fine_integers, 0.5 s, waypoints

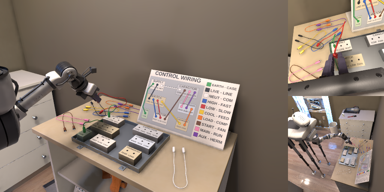R 748 213 176, 65 -1 -76, -1 -100 0, 11. Base. Camera 126 -439 560, 78 49 -39, 53 -85 1
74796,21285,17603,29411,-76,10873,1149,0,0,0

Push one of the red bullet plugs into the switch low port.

74064,17501,14281,29393,-98,10818,14,-1,-6,-3
